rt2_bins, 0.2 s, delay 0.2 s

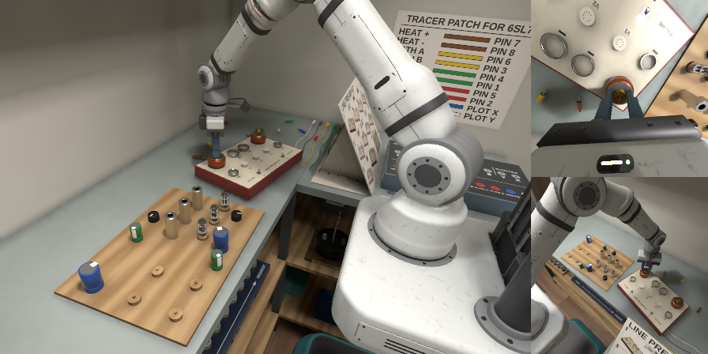R 607 -195 93, 0 0 -100, -49 87 0, 25. Base. Camera 174 556 537, 29 -80 -52, -93 -37 6

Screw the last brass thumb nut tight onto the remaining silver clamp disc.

0 128 128 128 128 128 128 172 128 128 128
